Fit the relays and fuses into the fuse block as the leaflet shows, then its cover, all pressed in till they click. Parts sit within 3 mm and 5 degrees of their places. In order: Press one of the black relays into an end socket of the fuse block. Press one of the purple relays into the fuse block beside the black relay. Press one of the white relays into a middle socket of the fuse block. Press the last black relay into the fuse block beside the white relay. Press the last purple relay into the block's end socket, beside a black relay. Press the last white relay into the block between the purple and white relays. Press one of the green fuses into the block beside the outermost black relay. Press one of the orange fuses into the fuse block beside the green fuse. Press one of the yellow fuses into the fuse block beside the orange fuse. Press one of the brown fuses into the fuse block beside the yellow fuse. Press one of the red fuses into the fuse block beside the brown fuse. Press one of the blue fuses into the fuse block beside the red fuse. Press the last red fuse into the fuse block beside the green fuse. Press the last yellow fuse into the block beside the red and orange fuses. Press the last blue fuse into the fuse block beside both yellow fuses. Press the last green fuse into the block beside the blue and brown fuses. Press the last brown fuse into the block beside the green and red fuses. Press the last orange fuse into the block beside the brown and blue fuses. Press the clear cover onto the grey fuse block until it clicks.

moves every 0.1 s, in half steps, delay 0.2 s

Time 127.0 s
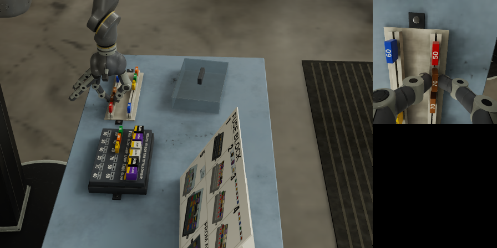C539 R441780629500600500400500506003t500485675i530622659m500512677r470622659e447623674

Ri500492506r500492506
Rt500521490i500492506r500492505
Ri500492505r500492505
Ri500492505r500492505
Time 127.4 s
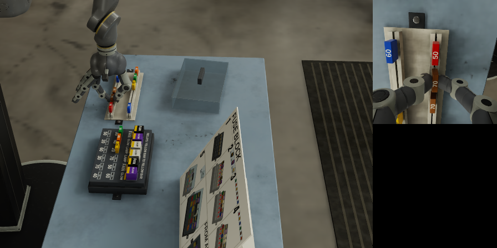C539 R441780629500600500400500506002t500486675i530613667m500512677r470612667e447623674

R500490500r500492505
R500472500i500494503r500492505
R501448497
R499428494i500495502
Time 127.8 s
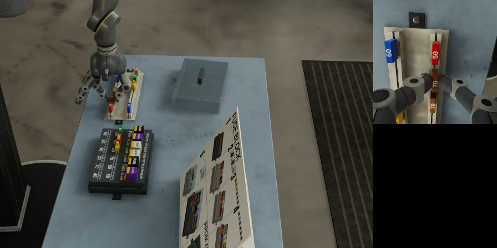C539 R442779629500600500400500506002t500486675i530604672m500512677r470602673e446620674

R502426477i500495502r500499500
R506440446i500495502
R509462421
R513484404r500498501
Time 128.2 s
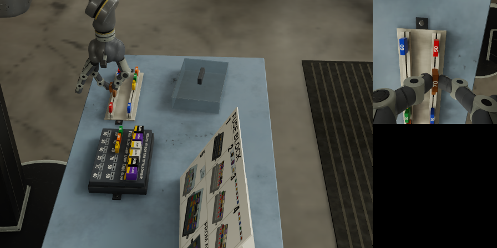C539 R442764625501600500400501506002t500486675i530598675m500512677r470598675e439605668

R513498395
R512500393
R511500396
R512500397
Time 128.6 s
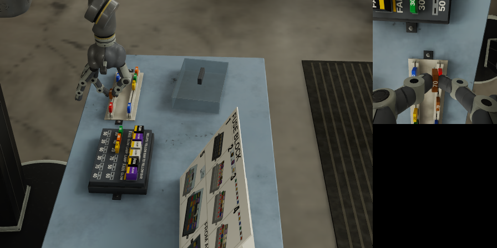C539 R445760604500600500400500506002t500486675i530595676m500512677r470596676e443608654

R513500395
R513500395
R511500396
R512498397
